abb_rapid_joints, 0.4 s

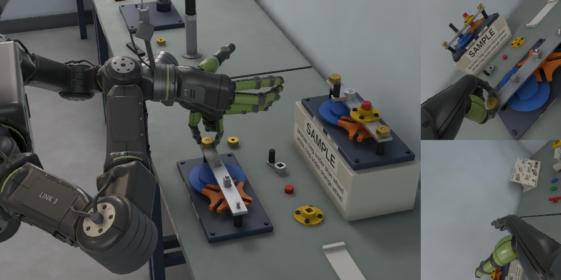R joints 102 61 -69 137 -147 93 -5, 489 -225 482, 90 44 4, 43 -88 -21, 96, tips 15 -12 123, 21 106 124, 4 106 125, -13 107 122, -28 104 102. L joints 42 39 -40 112 39 -82 32, 509 167 82, 0 0 -100, -97 26 0, 10, tips 6 -28 125, 24 -62 125, 7 -45 70, -10 -41 62, -22 -41 56. Torso joints 410. Base. Camera 143 -1241 1027, 22 81 -54, 96 -26 -1
T_ROB_R: MoveAbsJ [102.4,60.7,-69.0,136.6,-146.8,93.0,-5.2], vmax, fine, tool0;
T_ROB_R: g_MoveTo 96.0;
T_ROB_R: Set_thumb [14.9,-12.0,123.1];
T_ROB_R: Set_index [21.1,105.6,124.2];
T_ROB_R: Set_middle [3.9,106.3,125.3];
T_ROB_R: Set_ring [-12.5,106.7,121.6];
T_ROB_R: Set_little [-28.2,104.4,102.2];
T_ROB_L: MoveAbsJ [41.7,38.6,-40.3,111.6,38.8,-82.5,32.2], vmax, fine, tool0;
T_ROB_L: g_MoveTo 10.3;
T_ROB_L: Set_thumb [6.3,-28.1,124.5];
T_ROB_L: Set_index [24.3,-62.2,125.2];
T_ROB_L: Set_middle [6.6,-44.6,69.8];
T_ROB_L: Set_ring [-9.9,-41.3,61.9];
T_ROB_L: Set_little [-21.6,-40.8,55.7];
Set_torso [409.8];
Set_base [0.0,0.0,0.0];

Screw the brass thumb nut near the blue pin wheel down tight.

T_ROB_R: MoveAbsJ [102.4,60.7,-69.1,136.5,-146.9,93.0,-5.2], vmax, fine, tool0;
T_ROB_L: MoveAbsJ [41.8,38.6,-40.3,111.4,38.8,-82.3,32.0], vmax, fine, tool0;
T_ROB_L: g_MoveTo 2.3;
T_ROB_L: Set_thumb [-1.8,-31.9,124.2];
T_ROB_L: Set_index [32.5,-59.8,125.2];
T_ROB_L: Set_middle [6.6,-44.6,69.9];
T_ROB_L: Set_ring [-9.9,-41.2,61.2];
T_ROB_L: Set_little [-21.4,-40.8,55.7];
